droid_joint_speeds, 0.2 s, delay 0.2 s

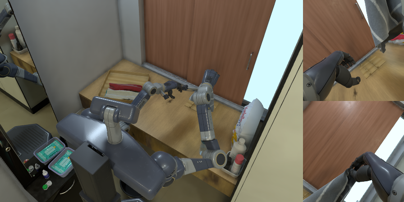R joints 25 77 -45 87 27 -57 30, 688 -101 1243, 72 19 -67, 65 16 74, 0, tips 17 46 121, 22 59 126, 4 55 125, -13 51 122, -28 53 109. L joints 6 46 -16 83 20 -63 1, 682 93 1008, 40 -21 -89, -87 22 -44, 46, tips 15 -17 124, 21 -77 125, 4 -77 125, -13 -78 122, -28 -80 110. Torso joints 553. Base. Camera -413 -544 2235, 55 43 -72, 60 -80 -1

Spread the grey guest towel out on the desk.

[0.00, 0.00, 0.00, 0.00, 0.00, 0.00, 0.00, 1.00, 0.000, 0.000, 0.000, 0.000, 0.000, 0.000, 0.000, 0.000, 0.000, 0.000, 0.000, 0.000, 0.000, 0.000, 0.000, 0.00, 0.00, 0.00, 0.00, 0.00, 0.00, 0.00, 0.52, 0.000, 0.000, 0.000, 0.000, 0.000, 0.000, 0.000, 0.000, 0.000, 0.000, 0.000, 0.000, 0.000, 0.000, 0.000, 0.000, 0.000, 0.000, 0.00]
